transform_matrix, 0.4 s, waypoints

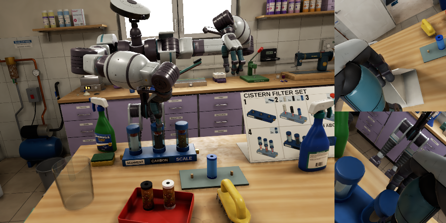R 668 115 162, 0 0 -100, -97 -25 0, 53, tips 22 20 153, 30 95 155, 6 94 155. L 506 475 351, 1 0 -100, -96 -26 0, 46, tips 21 -25 153, 30 -91 155, 5 -92 154. Base. Camera 1613 166 522, -95 0 -31, 2 100 -7
right matrix: 0.248 -0.969 -0.001 0.668 -0.969 -0.248 -0.005 0.115 0.004 0.003 -1.000 0.162; gripper: 0.053; thumb: 0.022 0.020 0.153; index: 0.030 0.095 0.155; middle: 0.006 0.094 0.155
left matrix: 0.265 -0.964 0.006 0.506 -0.964 -0.265 -0.005 0.475 0.006 -0.005 -1.000 0.351; gripper: 0.046; thumb: 0.021 -0.025 0.153; index: 0.030 -0.091 0.155; middle: 0.005 -0.092 0.154
base: 0.000 0.000 0.000

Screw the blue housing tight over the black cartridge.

right matrix: -0.200 -0.980 -0.002 0.667 -0.980 0.200 -0.008 0.114 0.008 0.001 -1.000 0.161; gripper: 0.036; thumb: 0.022 0.034 0.152; index: 0.030 0.084 0.153; middle: 0.006 0.088 0.154
left matrix: 0.265 -0.964 0.006 0.506 -0.964 -0.265 -0.005 0.475 0.006 -0.005 -1.000 0.352; thumb: 0.021 -0.024 0.153
